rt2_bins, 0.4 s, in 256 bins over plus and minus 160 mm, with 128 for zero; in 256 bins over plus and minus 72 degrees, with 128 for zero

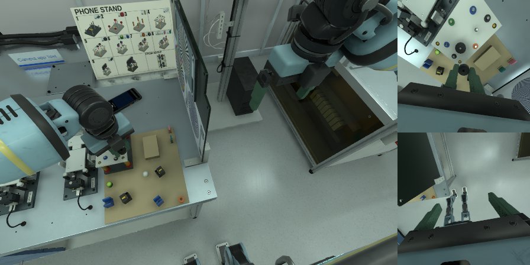R 393 -179 348, 0 0 -100, 0 -100 0, 110. L 480 215 136, 0 0 -100, 44 -90 0, 25. Base. Camera 195 80 655, 46 -18 -87, -30 -95 4

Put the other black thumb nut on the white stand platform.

0 128 128 128 128 128 128 0 156 139 128 128 128 199 219 128 128 128
